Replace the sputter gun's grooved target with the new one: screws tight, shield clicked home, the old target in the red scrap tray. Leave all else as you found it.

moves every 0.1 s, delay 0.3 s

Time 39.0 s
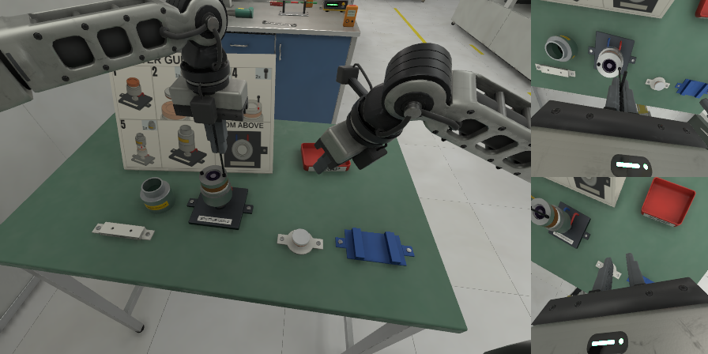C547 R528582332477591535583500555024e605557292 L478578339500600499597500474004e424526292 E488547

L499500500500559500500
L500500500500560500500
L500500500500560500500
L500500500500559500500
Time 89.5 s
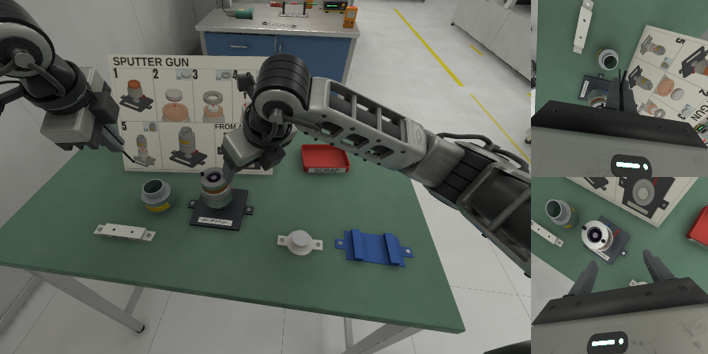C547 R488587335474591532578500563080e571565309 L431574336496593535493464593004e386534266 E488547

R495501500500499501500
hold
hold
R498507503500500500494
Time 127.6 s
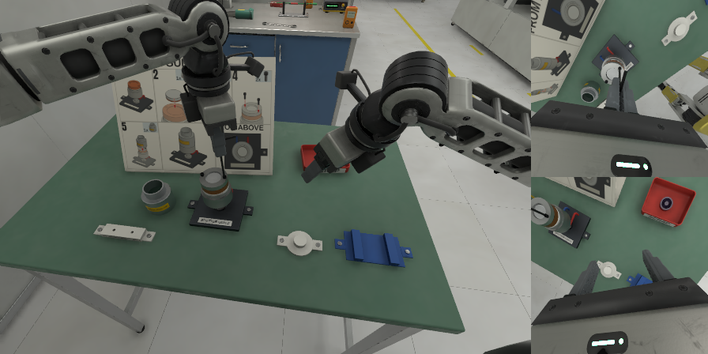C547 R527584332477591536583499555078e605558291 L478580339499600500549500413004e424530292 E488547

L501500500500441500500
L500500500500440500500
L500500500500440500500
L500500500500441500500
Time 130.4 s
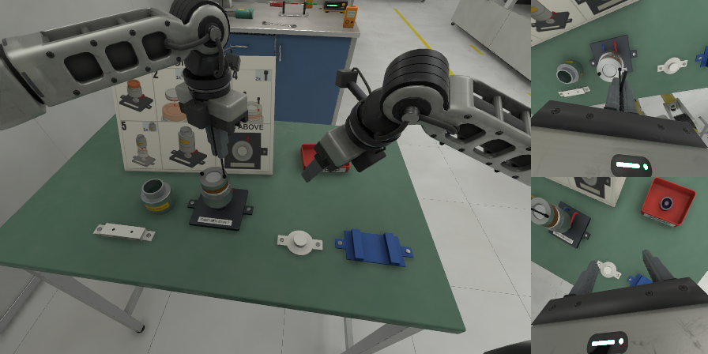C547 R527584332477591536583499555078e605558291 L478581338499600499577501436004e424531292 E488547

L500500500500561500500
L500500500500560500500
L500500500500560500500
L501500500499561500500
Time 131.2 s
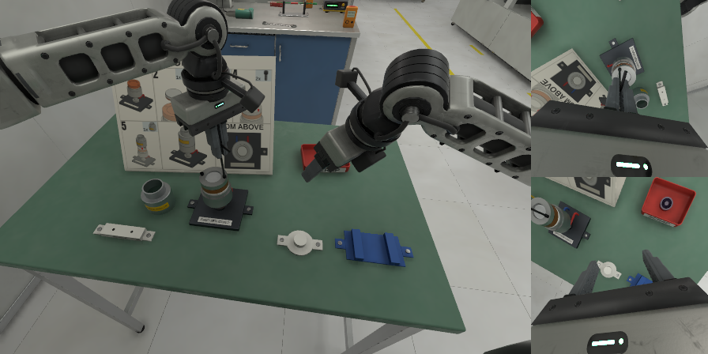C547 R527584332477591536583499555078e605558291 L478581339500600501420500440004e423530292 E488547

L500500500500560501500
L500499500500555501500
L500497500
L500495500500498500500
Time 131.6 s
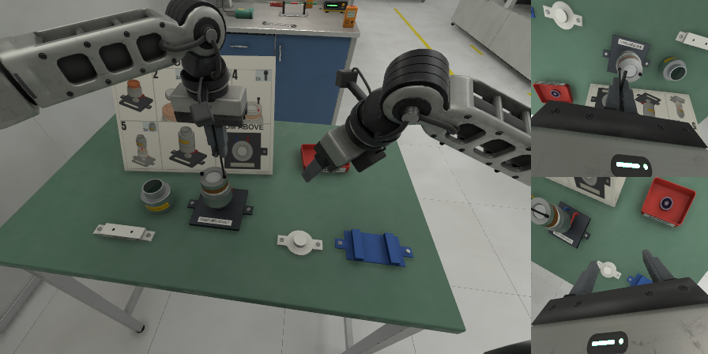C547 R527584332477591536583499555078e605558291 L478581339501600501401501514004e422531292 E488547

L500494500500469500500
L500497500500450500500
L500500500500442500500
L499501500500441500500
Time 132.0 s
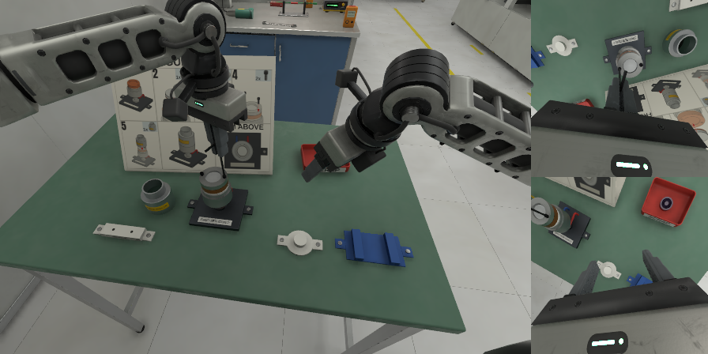C547 R527584332477591536583499555078e605558291 L478580339501600501413500549004e423530292 E488547

L499500500500441500500
L500500500500441500500
L500500500500441500500
L500500499500441500500
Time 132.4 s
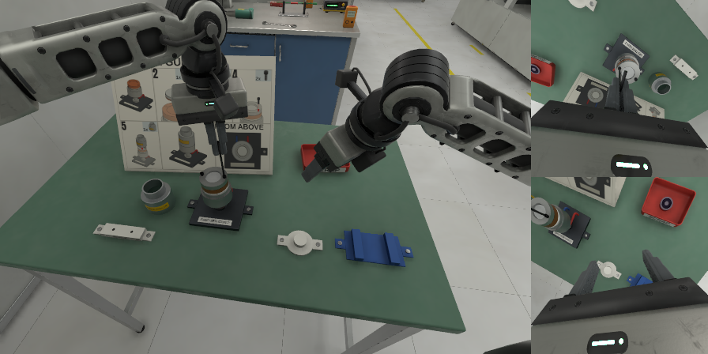C547 R527584332477591536583499555078e605558291 L478580339500600501403500478004e423530292 E488547

L500500499501441500500
L500500500501441500500
L500500500500441500500
L500500500500441499500
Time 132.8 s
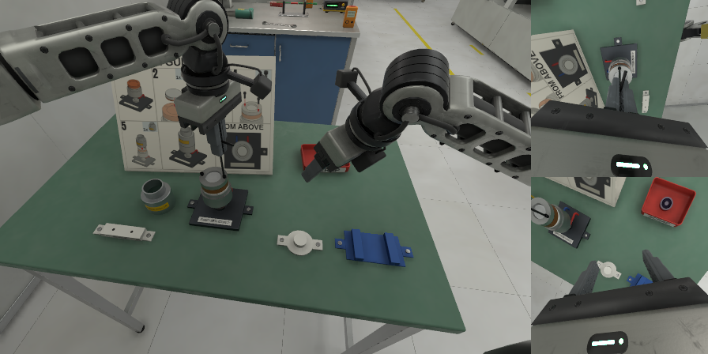C547 R527584332477591536583499555078e605558291 L478580339499600500465500406004e423529292 E488547

L500500500500441500500
L500500500500441500500
L501500500500441500500
L500500500500441500500
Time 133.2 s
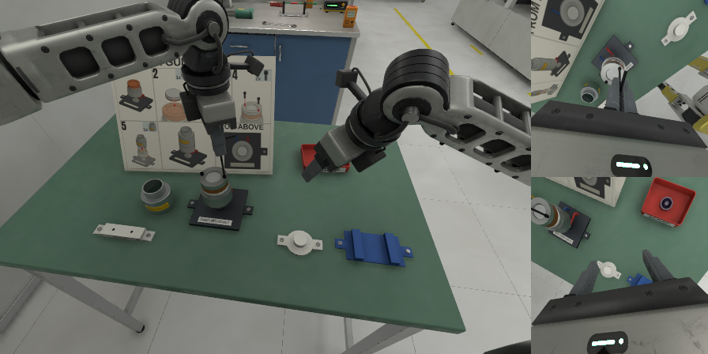C547 R527584332477591536583499555078e605558291 L478580339499600500549500413004e424530292 E488547

L500500500500440500500
L500500500500440500500
L500500500500441500500
L500500500500441500500
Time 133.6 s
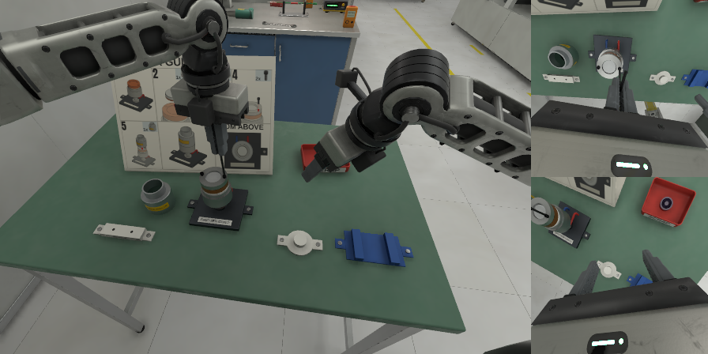C547 R527584332477591536583499555078e605558291 L478580339500600499598500482004e424530292 E488547

L500500500500441500500
L500500500500441500500
L500500500500441500500
L500500500500444500500
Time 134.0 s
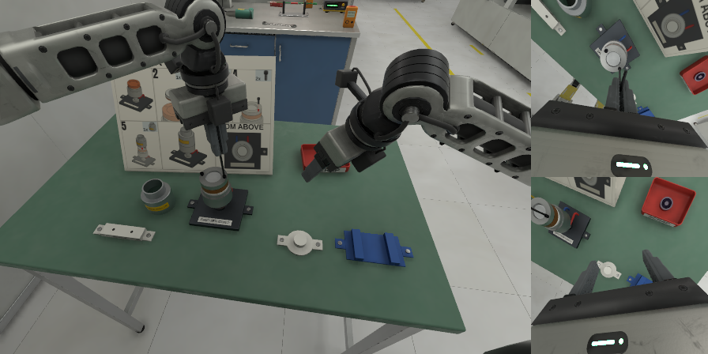C547 R527584332477591536583499555078e605558291 L478580339501600499576500564004e423530292 E488547

L500503500500465500500
L500505500500487500500
L500504500
hold
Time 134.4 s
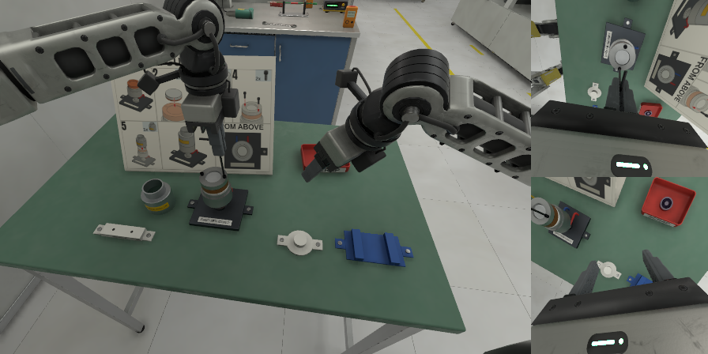C547 R527584332477591536583499555078e605558291 L478580339502600500505500600004e423530292 E488547

hold
hold
L500500500500525501500
L500500500500550501500
L500500500500559501500
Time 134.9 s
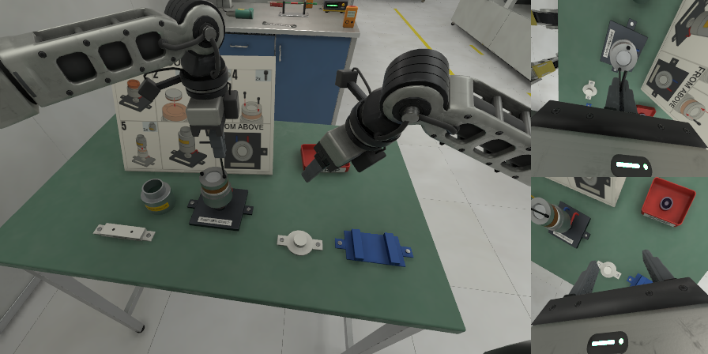C547 R527584332477591536583499555078e605558291 L478581339502600500501500600004e422530292 E488547

L499500500500560500500
L499500500500561500500
L499500500500561500500
L500500500501560500500
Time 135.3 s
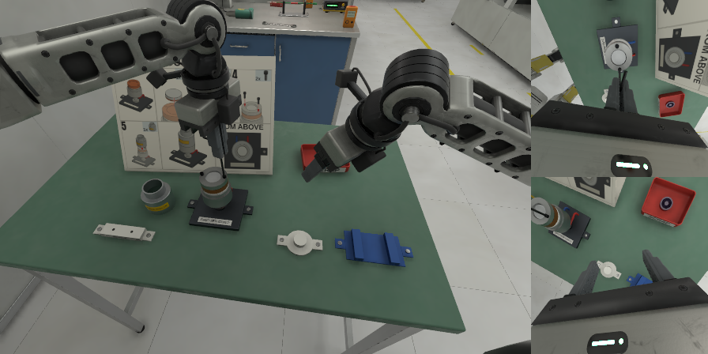C547 R527584332477591536583499555078e605558291 L478581339501600499555501584004e423530292 E488547

L500500500501560500500
L500500501500561500500
L500500501500561500500
L500500501500561500500
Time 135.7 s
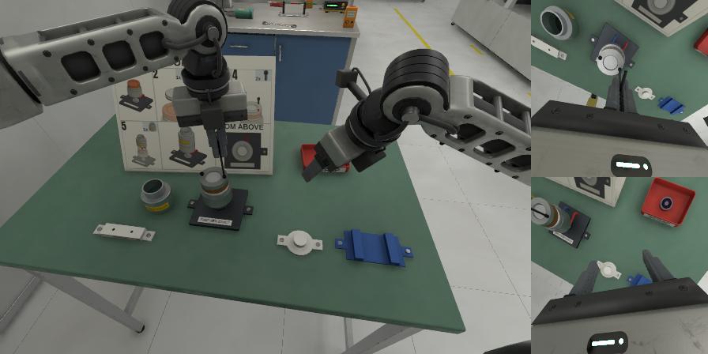C547 R527584332477591536583499555078e605558291 L478581338500600499600500509004e423530292 E488547

L500500500501561500500
L500500500500560500500
L500500501500560500500
L500500501500561500500
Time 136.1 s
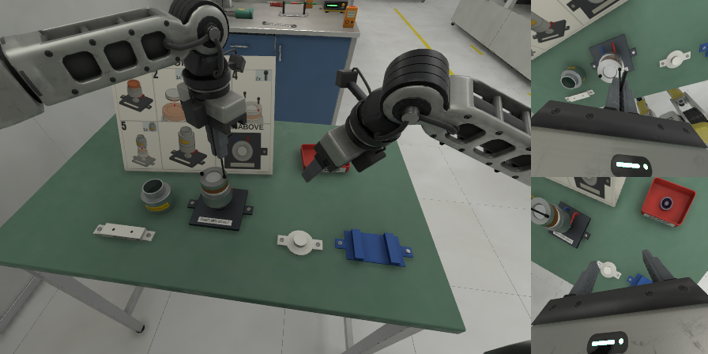C547 R527584332477591536583499555078e605558291 L478581339499600499577500436004e424530292 E488547

L500500500500561500500
L500500500500560500500
L500500500500560500500
L500500500500561500500
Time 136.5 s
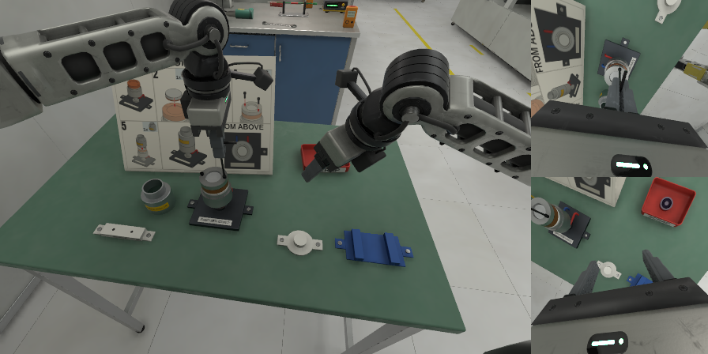C547 R527584332477591536583499555078e605558291 L478581339499600500486500401004e423530292 E488547

L501500500500561501500
L501500500499561501500
L500500500499561501500
L500500500500561500500
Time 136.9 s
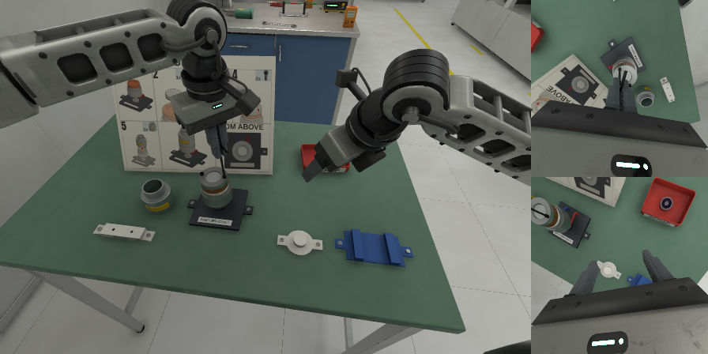C547 R527584332477591536583499555078e605558291 L478581339500600501420501439004e422530292 E488547

L500500500500555500500
L500497500
L500495500500497500500
L500495500500469500500
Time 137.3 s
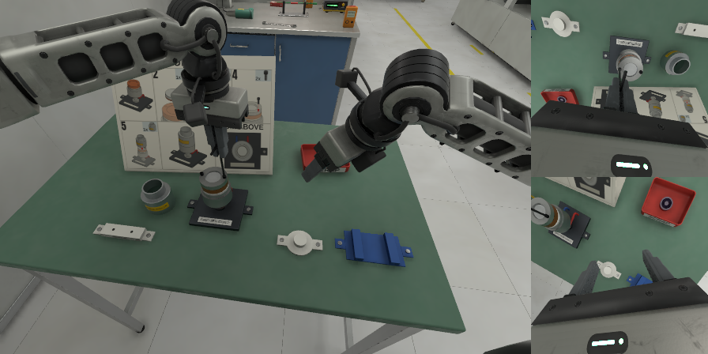C547 R527584332477591536583499555078e605558291 L478581339501600501407500536004e422530292 E488547

L499498500500450500500
L500500500500442500500
L500500500500441500500
L500500499500442500500
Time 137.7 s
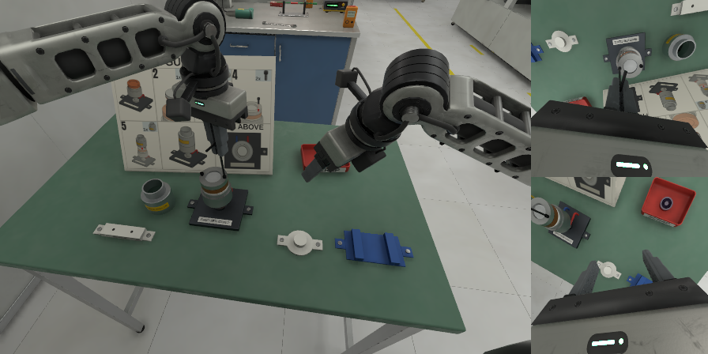C547 R527584332477591536583499555078e605558291 L478580339501600501409500541004e423530292 E488547

L499500500500441500500
L500500500500441500500
L500500500500441500500
L500500499500441500500
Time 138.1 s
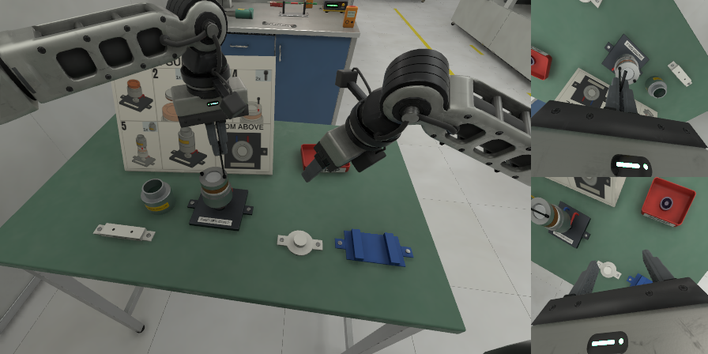C547 R527584332477591536583499555078e605558291 L478580339500600501410500457004e423529292 E488547

L500500500500441500500
L500500500501441500500
L500500500501441500500
L500500500500441500500
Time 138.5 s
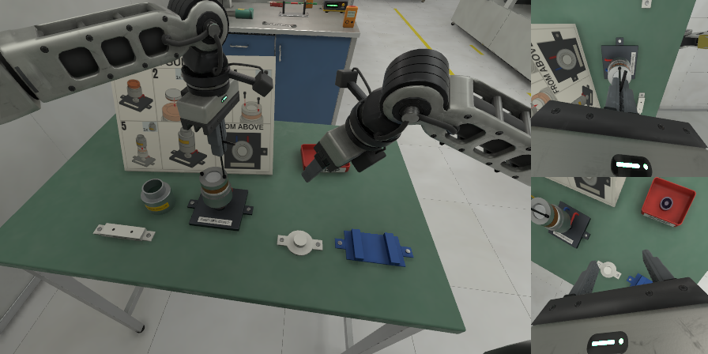C547 R527584332477591536583499555078e605558291 L478580339499600500464500407004e423529292 E488547

L500500500500440499500
L500500500500440500500
L500500500500441500500
L501500500500441500500
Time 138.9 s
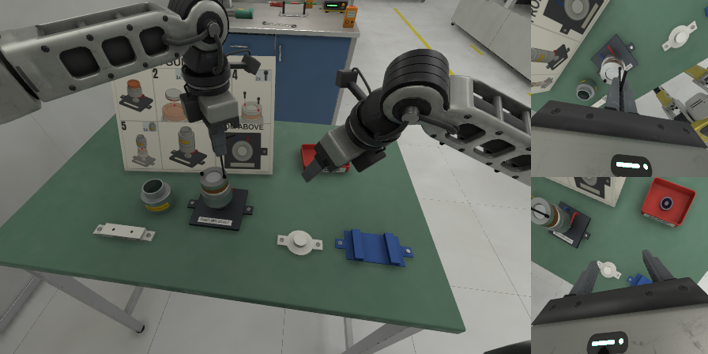C547 R527584332477591536583499555078e605558291 L478580339499600499558500419004e424529292 E488547

L500500500500441500500
L500500500500441500500
L500500500500441500500
L500500500500440500500
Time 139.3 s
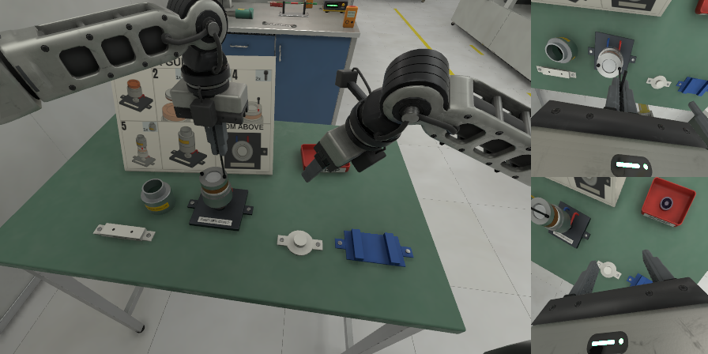C547 R527584332477591536583499555078e605558291 L478580339500600499600500493004e424529292 E488547

L500500500500440500500
L500500500500441500500
L500500500500445500500
L500503500500465500500
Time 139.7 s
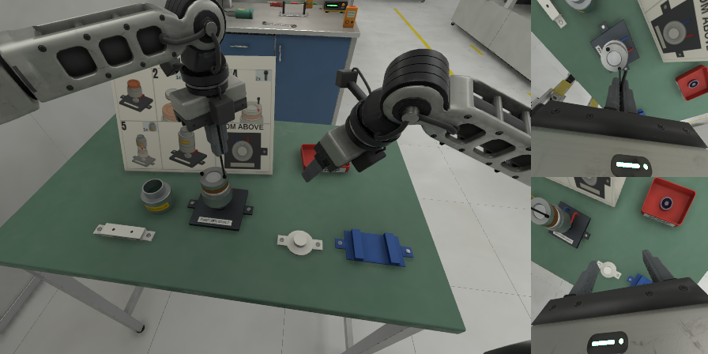C547 R527584332477591536583499555078e605558291 L478580339501600499569500573004e423529292 E488547

L500505500500487500500
L500504500
hold
hold
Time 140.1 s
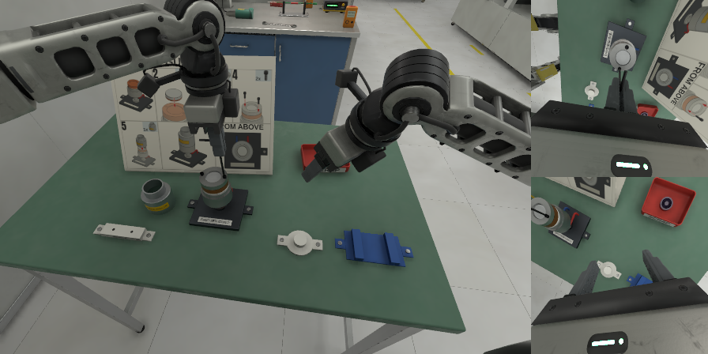C547 R527584332477591536583499555078e605558291 L478580339501600500505500600004e423529292 E488547

hold
L500500500500524500500
L500500500500548501500
L500500500500557501500
L500500500500557500500
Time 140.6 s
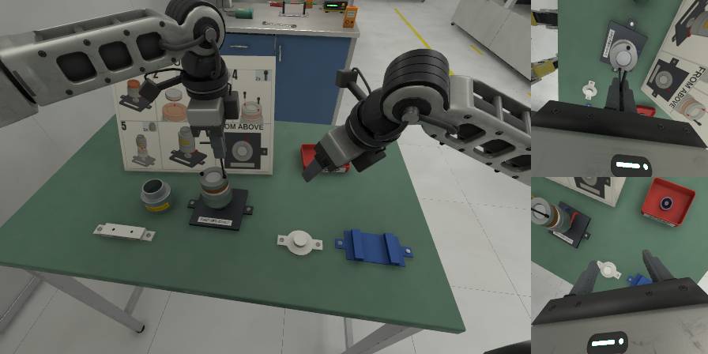C547 R527584332477591536583499555078e605558291 L478581339501600500501500600004e422530292 E488547

L499500500500558500500
L499500500501558500500
L500500500501558500500
L500500501500558500500
